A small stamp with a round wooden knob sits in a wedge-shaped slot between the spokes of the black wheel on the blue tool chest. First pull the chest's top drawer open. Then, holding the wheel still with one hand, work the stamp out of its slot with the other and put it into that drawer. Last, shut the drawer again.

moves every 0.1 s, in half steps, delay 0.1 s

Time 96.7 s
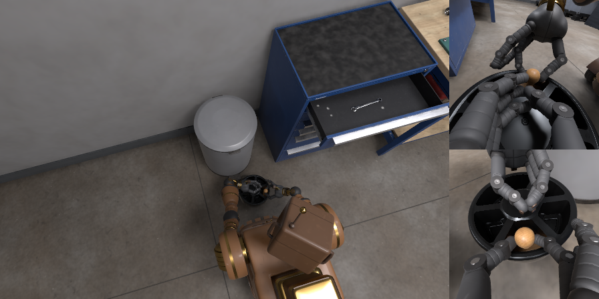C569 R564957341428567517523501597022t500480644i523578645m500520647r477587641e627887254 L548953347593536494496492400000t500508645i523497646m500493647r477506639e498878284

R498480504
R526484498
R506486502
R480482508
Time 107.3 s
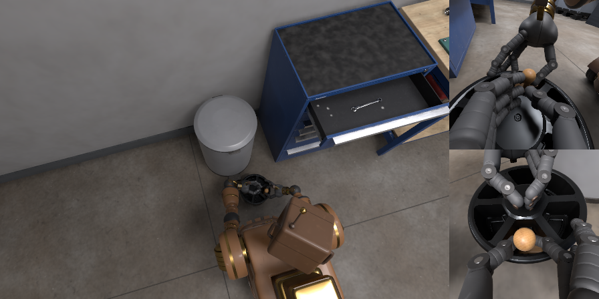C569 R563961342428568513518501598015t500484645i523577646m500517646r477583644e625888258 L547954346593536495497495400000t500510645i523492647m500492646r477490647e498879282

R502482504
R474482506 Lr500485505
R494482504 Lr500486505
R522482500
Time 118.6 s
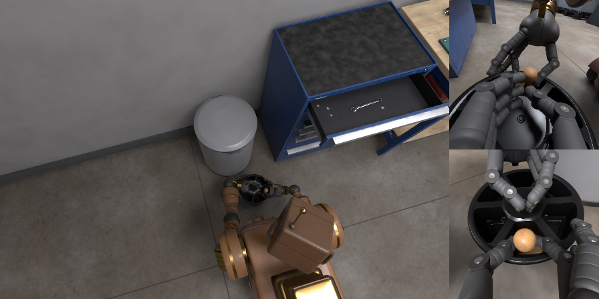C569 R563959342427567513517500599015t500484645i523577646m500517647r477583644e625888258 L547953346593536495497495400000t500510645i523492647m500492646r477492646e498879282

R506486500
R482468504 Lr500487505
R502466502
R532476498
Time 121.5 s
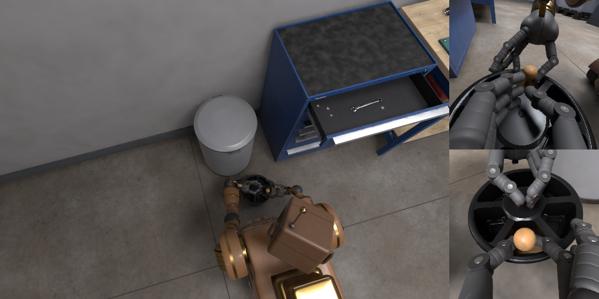C569 R566960341427567512516500599015t500484645i523577646m500517647r477583644e628888257 L548953346593536495497495400000t500510645i523492647m500492646r477490647e499879282

R500484500 Lr500493503
R528488498
R508488500
R480486504
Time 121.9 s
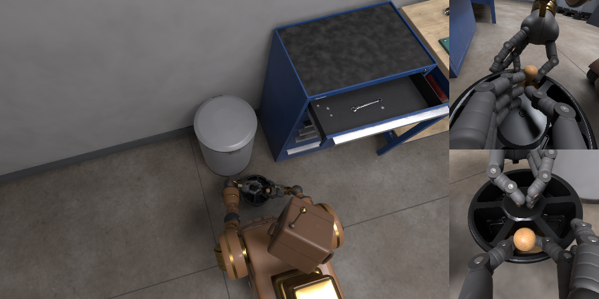C569 R566960341427567512516500599015t500484645i523577646m500517647r477583644e628888257 L548953346593536495497495400000t500510645i523492647m500492646r477490647e499879282

R500484502 Lr500493502
R528488498 Lr500492503
R508490500
R480486504
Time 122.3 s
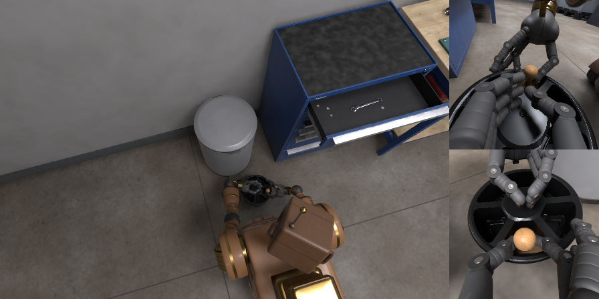C569 R566960341427567512516500599015t500484645i523577646m500517647r477583644e628888257 L548953346593537495497495400000t500510645i523492647m500492646r477490647e499879282

R500484502 Lr500494503
R528488498
R508490500
R480486504
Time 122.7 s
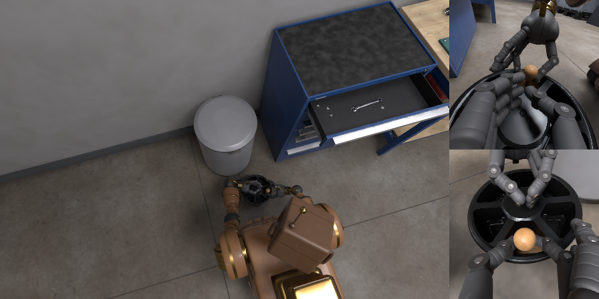C569 R566960341427567512516500599015t500484645i523577646m500517647r477583644e628888257 L548953346593537495497495400000t500510645i523492647m500492646r477491647e499879282

R500484502
R528488498 Lr500493503
R508490500
R480486504
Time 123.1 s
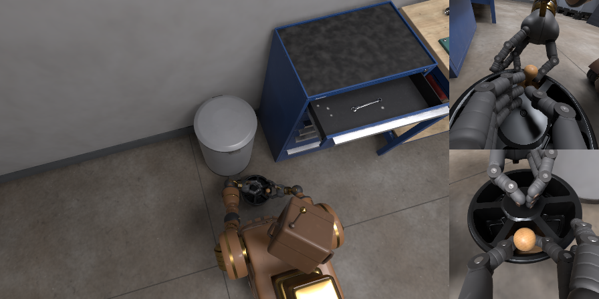C569 R566960341427567512516500599015t500484645i523577646m500517647r477583644e628888257 L548953346593537495497495400000t500510645i523492647m500492646r477491647e499879282

R498484502
R528488498
R508490500
R480486504
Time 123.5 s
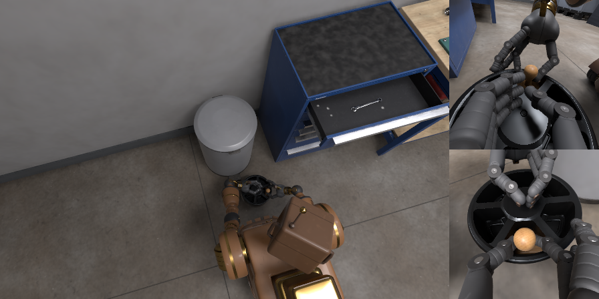C569 R566960341427567512516500599015t500484645i523577646m500517647r477583644e628888257 L548953346593537495497495400000t500510645i523492647m500492646r477491647e499879282

R498484502
R528488498
R508490500
R480488504
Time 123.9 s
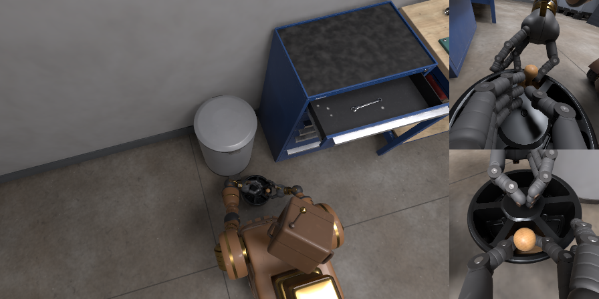C569 R566960341427567512516500599015t500484645i523577646m500517647r477583644e628888257 L548953346593537495497495400000t500510645i523492647m500492646r477492647e499879282

R500486502
R528488498
R508488500
R480486504 Lr500493503
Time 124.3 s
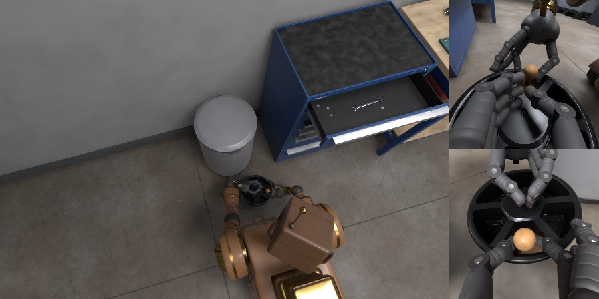C569 R566959341427567512516500599015t500484645i523577646m500517647r477583644e628888257 L548953346593537495497495400000t500510645i523492647m500492646r477492647e499879282

R500486502
R528488498
R508490500
R478486504 Lr500492503
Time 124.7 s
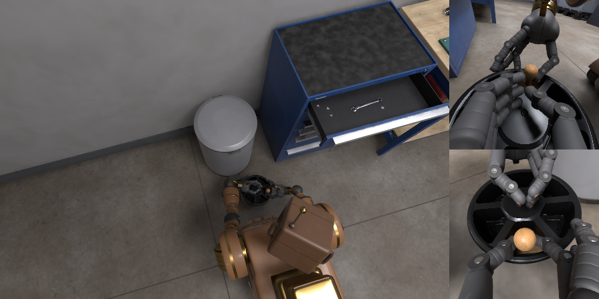C569 R566959341427567512516500599015t500484644i523577646m500517647r477583644e628888257 L548953346593537495497495400000t500510645i523492647m500492646r477492647e499879282

R498486502
R528488500 L500520488
R508490500
R480486504
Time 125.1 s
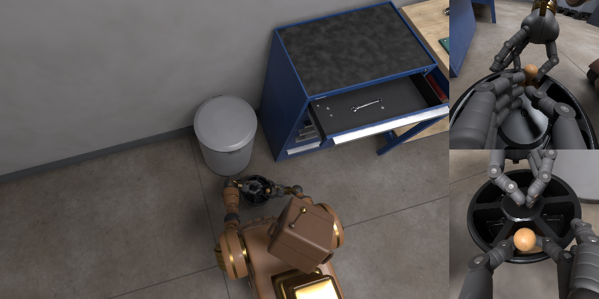C569 R566960341427567512516500599015t500484644i523577646m500517647r477583644e628888257 L548953346593537495497495400000t500510645i523492647m500492646r477492647e499879282

R500486502
R528488498
R508488500 Lr500491504
R480486504
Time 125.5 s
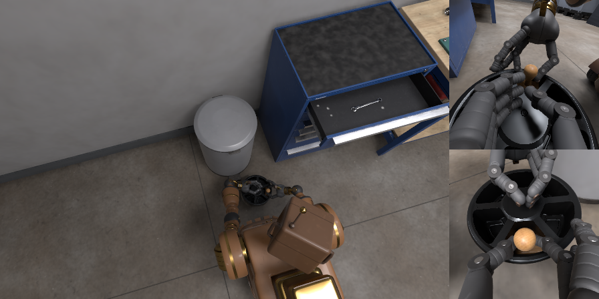C569 R566959341427567512516500599015t500484644i523577646m500517647r477583644e628888257 L548953346593537495497495400000t500510645i523492647m500492646r477492647e499879282

R500486502
R528488498
R508488500
R480486504
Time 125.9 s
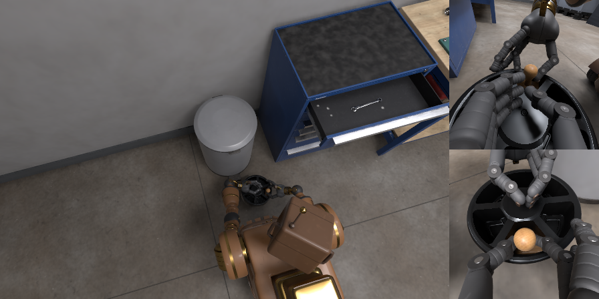C569 R566959341427567512516500599015t500484644i523577646m500517647r477583644e628888257 L548953346593536495497495400000t500510645i523492647m500492646r477492647e499879282

R500486502
R528488498
R508490500
R480486504
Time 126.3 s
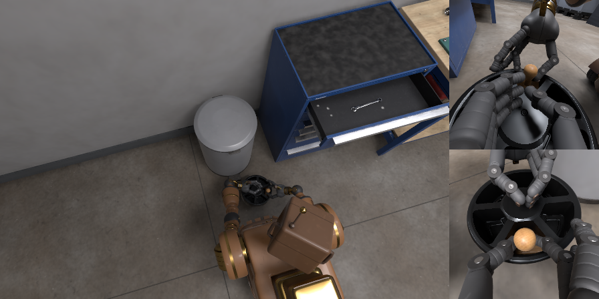C569 R566959341427567512516500599015t500484644i523577646m500517647r477583644e628888257 L548953346593537495497495400000t500510645i523492647m500492646r477492647e499879282

R498486500
R530488498
R522490498
R500486500 Lr500491503
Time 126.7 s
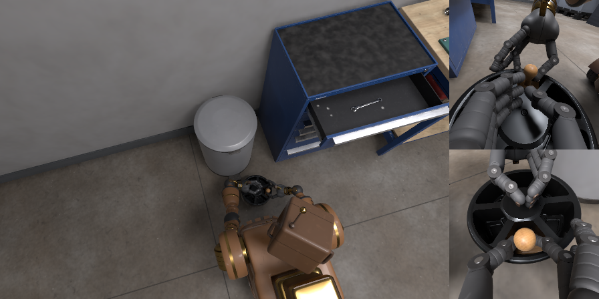C569 R567959341427567512516500599015t500484645i523577646m500517647r477583644e629887257 L549953346593536495497495400000t500510645i523492647m500492646r477491647e499879282

R494486502
Lr500491503
hold
hold
R512488498
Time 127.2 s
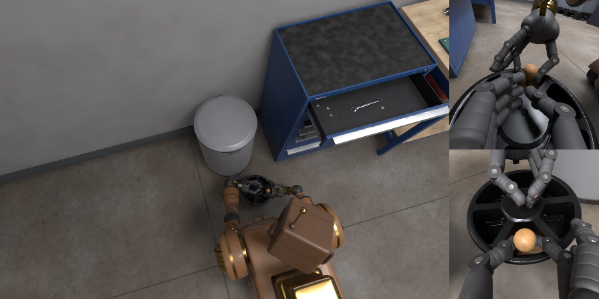C569 R566959341427567512516500599015t500484644i523577646m500517647r477583644e628888257 L548953346593536495497495400000t500510645i523492647m500492646r477492647e499879282

R518488498 L494520490
R494488502
R472486506
R496486502
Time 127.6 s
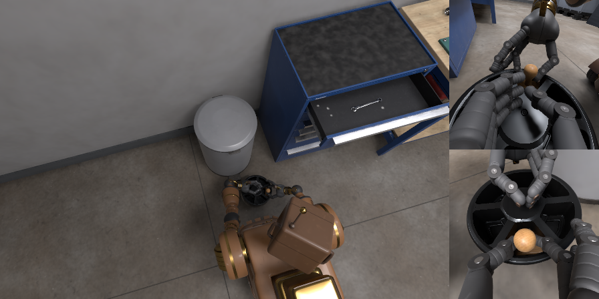C569 R565959341427567512516500599014t500485644i523577646m500517647r477583644e627888257 L547953346593537496497495400000t500510645i523492647m500492646r477492646e498879282

R526488498
R506490500
R478486504
R498486502
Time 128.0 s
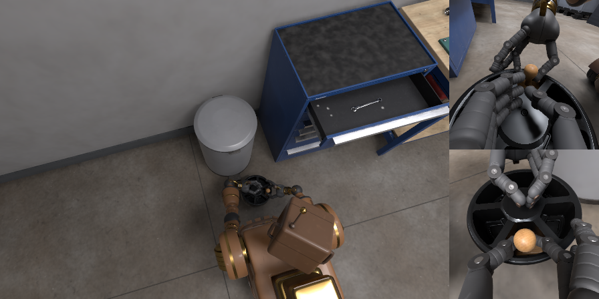C569 R564959341427567512516500599014t500485644i523577646m500517647r477583644e627888257 L547953346593537496497495400000t500510645i523492647m500492646r477492646e498879281

R526488500
R506490500 Lr500491505
R478486504
R498486502
